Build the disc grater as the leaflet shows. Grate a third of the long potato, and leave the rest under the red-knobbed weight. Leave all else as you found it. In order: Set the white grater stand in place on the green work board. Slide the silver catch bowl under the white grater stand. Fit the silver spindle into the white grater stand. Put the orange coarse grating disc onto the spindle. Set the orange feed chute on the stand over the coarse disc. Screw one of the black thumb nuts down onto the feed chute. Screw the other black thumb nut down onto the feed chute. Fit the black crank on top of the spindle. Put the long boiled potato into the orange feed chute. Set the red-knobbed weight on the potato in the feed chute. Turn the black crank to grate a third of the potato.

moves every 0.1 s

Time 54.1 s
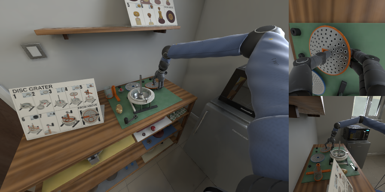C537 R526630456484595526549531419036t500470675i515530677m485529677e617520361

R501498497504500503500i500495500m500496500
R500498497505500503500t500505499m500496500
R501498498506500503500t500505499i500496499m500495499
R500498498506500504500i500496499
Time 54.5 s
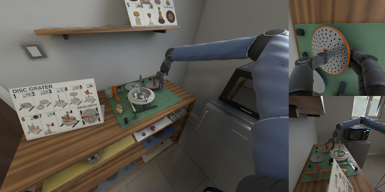C537 R526630455480592534548540421027t500475675i515526677m485526677e624522357

R501497497507500504500t500503500m500496500
R500498497508500505500t500503500i500497500e521510489
R500498497510500506500i500497500m500497500
R501498496512500507500t500501500i500499500m500499500
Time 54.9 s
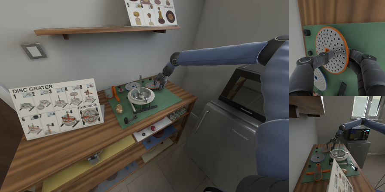C537 R527630455473585545544552427020t500479674i515522677m485522677e633526353

R502499496514499508500t500502500i500498500m500498500
R502499496515499509500i500498500
R502499496510500506500t500503500i500497500m500497500
Rt500503500i500496500m500497500
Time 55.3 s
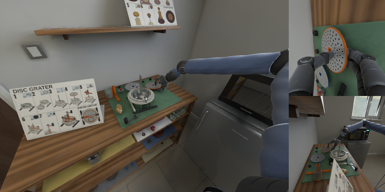C537 R527630454464572560538569439016t500482674i515520677m485520677e645535345

R498499499501500501500m500497500
Rt500503499i500496499m500497499
R500498499m500496499
Rt500503499i500497499
